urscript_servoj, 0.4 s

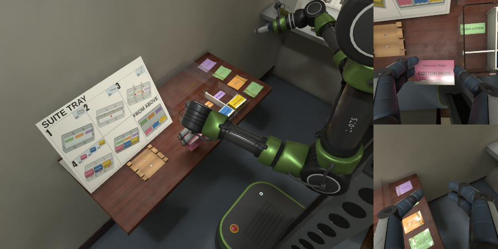R joints 30 -15 116 52 -69 55, 508 -353 221, 72 -26 -64, -34 -94 0, 44, tips 0 -31 145, 12 30 147, -12 30 147. L joints 13 -17 109 41 -91 62, 413 212 103, 34 0 -94, -15 -99 -5, 63, tips 0 39 144, 12 -39 146, -12 -43 147. Torso joints 817. Base. Camera 56 664 895, 40 -47 -79, -74 -67 2
servoj([0.5277, -0.2685, 2.0296, 0.9141, -1.2010, 0.9616]) # right
rq_move(167) # right
set_thumb([0.000, -0.031, 0.145]) # right
set_index([0.012, 0.030, 0.147]) # right
set_middle([-0.012, 0.030, 0.147]) # right
servoj([0.2263, -0.2902, 1.9094, 0.7153, -1.5872, 1.0818]) # left
rq_move(127) # left
set_thumb([0.000, 0.039, 0.144]) # left
set_index([0.012, -0.039, 0.146]) # left
set_middle([-0.012, -0.043, 0.147]) # left
set_torso([0.817])
set_base([0.000, 0.000, 0.0000])

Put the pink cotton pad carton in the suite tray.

set_middle([-0.012, 0.029, 0.147]) # right
servoj([-0.1850, -0.2776, 1.9417, 0.6519, -1.3418, 1.4464]) # left
rq_move(156) # left
set_thumb([0.000, 0.029, 0.144]) # left
set_index([0.012, -0.031, 0.146]) # left
set_middle([-0.012, -0.029, 0.145]) # left
set_base([0.000, 0.000, -0.0001])
